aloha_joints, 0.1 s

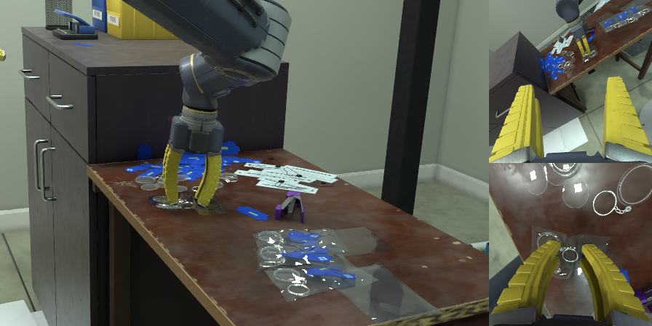R joints 66 4 -91 52 -126 87 -22, 657 18 9, -8 8 -99, 71 -70 -11, 35. L joints 22 82 -59 137 0 -23 -127, 448 288 219, 70 -54 -46, -70 -62 -35, 110. Camera -325 -728 450, 81 51 -28, 55 -84 5
[0.375, 1.430, -1.038, 2.384, -0.009, -0.410, -2.215, 1.00, 1.151, 0.065, -1.585, 0.900, -2.206, 1.513, -0.387, 0.32]

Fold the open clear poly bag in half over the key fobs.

[0.376, 1.430, -1.039, 2.383, -0.008, -0.410, -2.216, 1.00, 1.144, 0.061, -1.585, 0.889, -2.203, 1.509, -0.393, 0.31]
